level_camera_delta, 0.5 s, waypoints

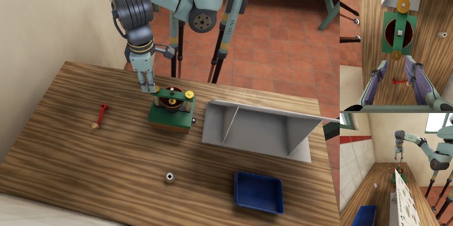R -78 484 373, 2 100 -1, -8 -1 -100, 45. Base. Camera 725, -2 89 46, 100 2 0

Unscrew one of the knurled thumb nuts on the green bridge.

R515529498500517502500 B500500500
